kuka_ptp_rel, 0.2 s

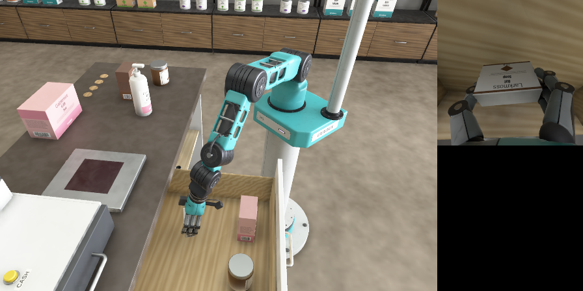R joints -19 70 77 13 20 -46, 626 139 99, 26 -13 -96, 51 86 3, 80, tips 0 -52 122, 19 43 123, 0 44 123, -19 41 123. Camera 933 711 987, -46 -61 -65, -79 61 0

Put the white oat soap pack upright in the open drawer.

PTP_REL {A1 0.01, A2 3.41, A3 -2.23, A4 -0.09, A5 -1.15, A6 0.26}
GRIP(65.4)
